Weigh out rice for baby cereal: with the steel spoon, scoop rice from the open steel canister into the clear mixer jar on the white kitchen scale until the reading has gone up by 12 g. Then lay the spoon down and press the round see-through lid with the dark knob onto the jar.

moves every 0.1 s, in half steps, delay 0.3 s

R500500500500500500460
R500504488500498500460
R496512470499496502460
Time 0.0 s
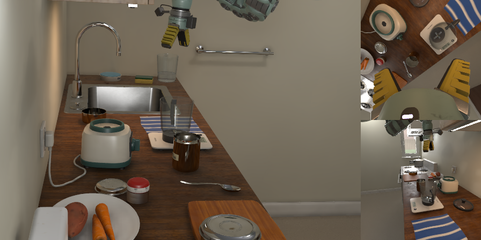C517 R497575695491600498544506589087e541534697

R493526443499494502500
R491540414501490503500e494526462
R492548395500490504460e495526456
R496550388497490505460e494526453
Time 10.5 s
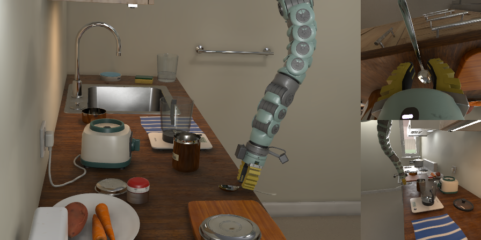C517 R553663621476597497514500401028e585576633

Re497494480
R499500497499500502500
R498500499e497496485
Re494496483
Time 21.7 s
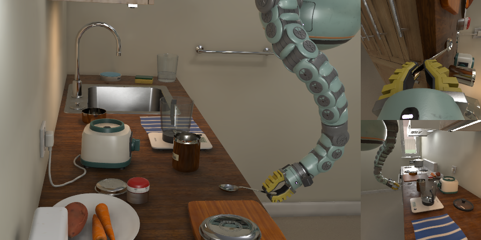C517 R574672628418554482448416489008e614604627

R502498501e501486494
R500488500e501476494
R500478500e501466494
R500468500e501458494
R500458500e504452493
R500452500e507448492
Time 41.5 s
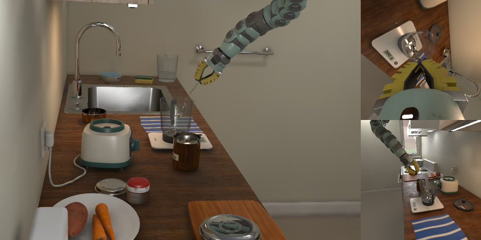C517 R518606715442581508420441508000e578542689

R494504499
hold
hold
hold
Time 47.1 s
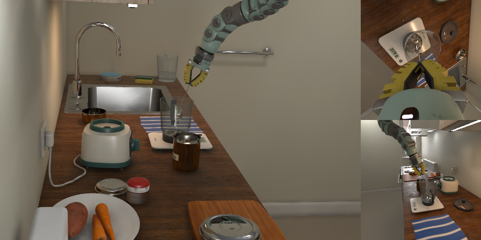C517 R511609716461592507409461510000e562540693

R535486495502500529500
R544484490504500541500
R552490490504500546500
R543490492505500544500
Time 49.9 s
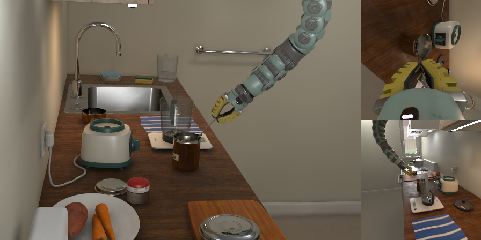C517 R532624660430571503429430501000e594555646

R489506499499502486500e470502463
R489514496498500478500e452504450
R487516499499500474500
R486516504501500478500
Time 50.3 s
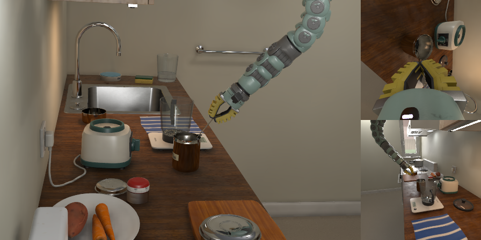C517 R530624660435576503424435501000e592555648

R486514504
R489516499500498500500
R493514496499498513500
R497512501499500518500
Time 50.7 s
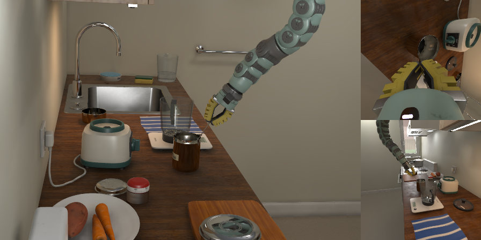C517 R527627660448585504415448502000e581556639

R500508504501500514500
R499506506501500510500
R501506503501500507500e504504521
R500506500499500506500
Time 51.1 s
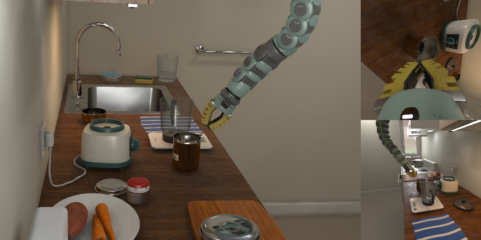C517 R525630660442582503418442502000e582558645

R499508497499502506500e493504492
R497510498501502507500
R488504498500500512500
R485498498
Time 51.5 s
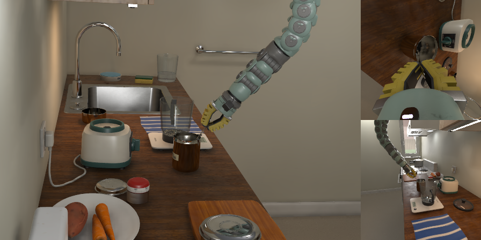C517 R525631660437578503422437502000e584559650

R489494503502500505500
R493488501501500507500
R498486499499500513500
R508484498500498521500
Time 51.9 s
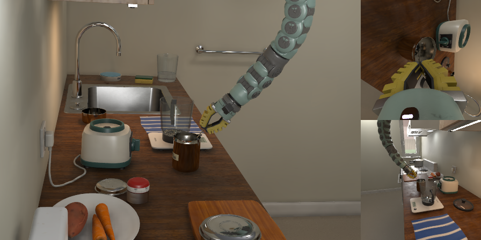C517 R523632660432573504427432502000e580560647

R518484496500500525500
R523486497500500528500
R525490496499500530500
R528488500499498530500
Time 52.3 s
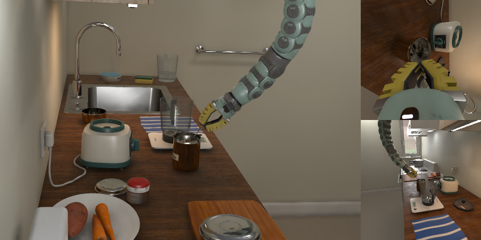C517 R523629660426567504433426502000e581560644

R533484498501498526500
R532476500501500523500
R531470499500500521500
R528466500501500519500
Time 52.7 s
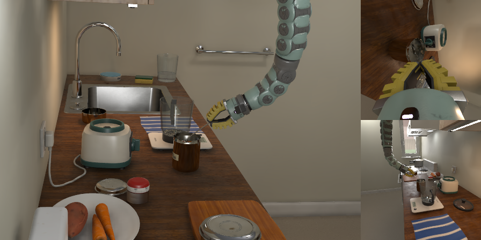C517 R529627660414550504450414502000e582561646

R528462500500500521500
R526456499499500522500
R524454502501498523500
R522458506500498521500e516494520
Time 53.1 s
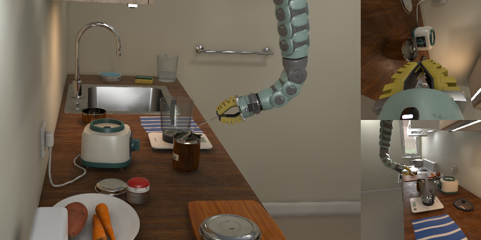C517 R536621660407537505463407500000e586561650

R511466529499500513500e518494508
R507474541498500508500e520492502
R500478562500502504500e512494516
R500480578501504503500e506492531
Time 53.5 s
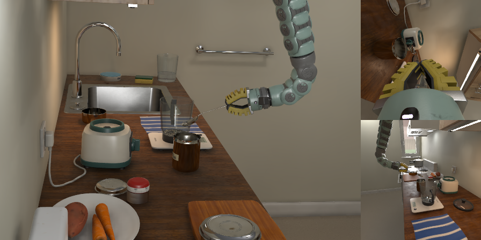C517 R542612661403522505478402500000e590560653

R500480585500504500500e501492539
R499480587500504500500e498490545
R495482587499504497500e496490548
R493488586498504495500e491490548
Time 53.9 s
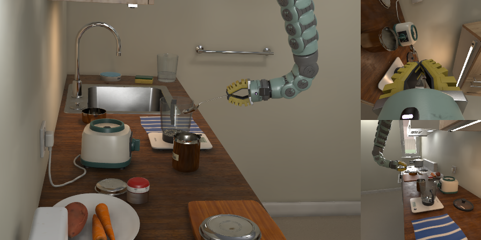C517 R543607673402518506482402501000e593558656

R488490587499506493500e486490549
R489492590501508489500e486486554
R486494582500506488500e485484551
R482494577499504486500
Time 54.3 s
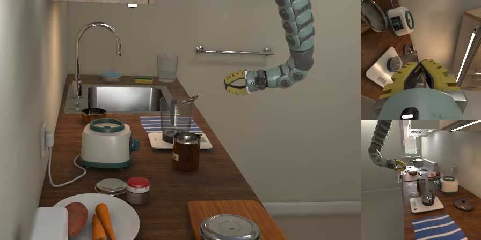C517 R542603691402521508480402502000e592556667

R481500558498504478500
R476506526498502476500
R475506507499502474500
R473506503497500473500
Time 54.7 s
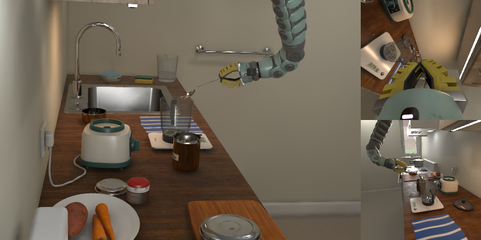C517 R539601710405529512471404503000e588553678

R463510500495500468500
R450516504496500459500
R446514506497500452500e468472537
R449510508496500454500e458466550
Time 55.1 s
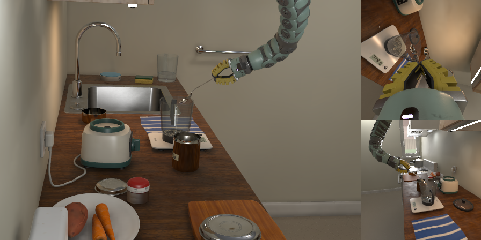C517 R533602714412547512454412505000e589551677

R454508509495500456500e445462556
R456512510496502454500
R454514509495502456500
R464514507496502466500
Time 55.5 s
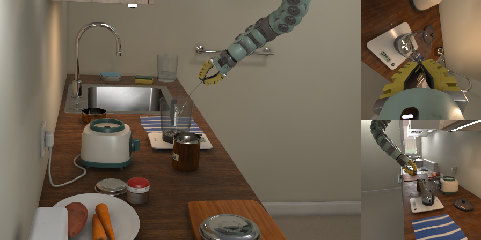C517 R522605714432573509428431507000e583546684

R476510505498502478500
R492506502500502488500
hold
hold
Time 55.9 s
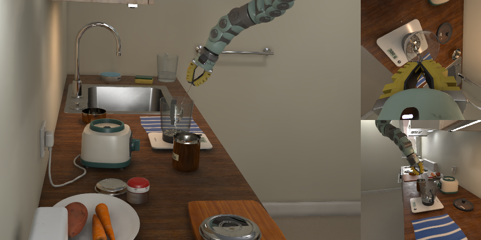C517 R512608715456590507411456509000e566541692

hold
hold
hold
hold
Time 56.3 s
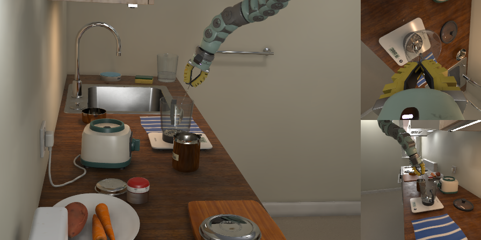C517 R511609716461592507409461510000e562540692

hold
hold
hold
hold
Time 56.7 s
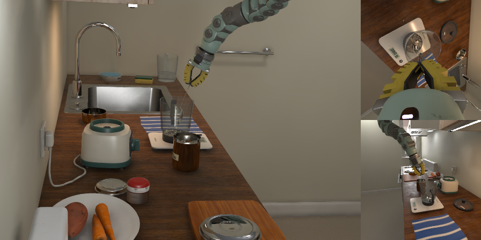C517 R511609716461592507409461510000e562540692

R507496499501500507500
R517490498500500516500
R535486495502500529500
R546484491504500541500
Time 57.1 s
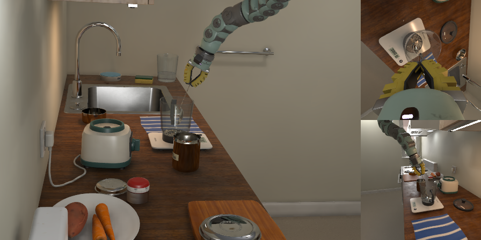C517 R511609716461592507409461510000e562540692

R547488490504500546500
R546492491504500546500
R543478492505500549500
R548460492506500551500
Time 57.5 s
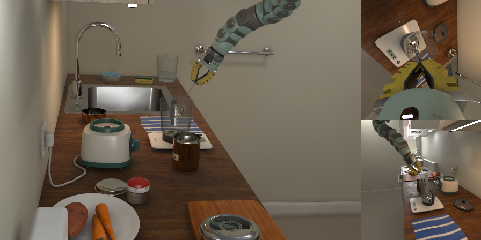C517 R518606715444583508418444509000e576542689

R548452483507500550500
R542456471506498542500
R532472440505496528500
R525490406502492513500e541496431
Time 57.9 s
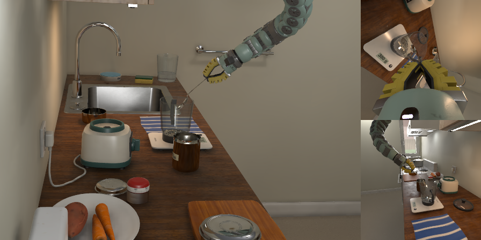C517 R528601714419558511443418507000e589549677

R520506383499492502500
R515516380499492497500
R507530385498494499500
R503550389500492500500
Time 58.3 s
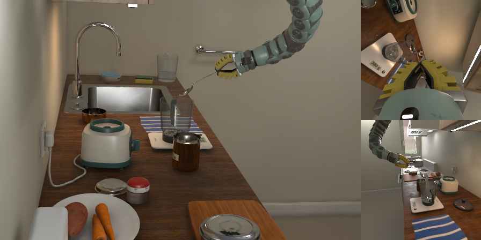C517 R536595702409539511461408503000e597550664

R497564391500494500500
R497568395498494499500
R492566415498494487500
R486562451498496471500
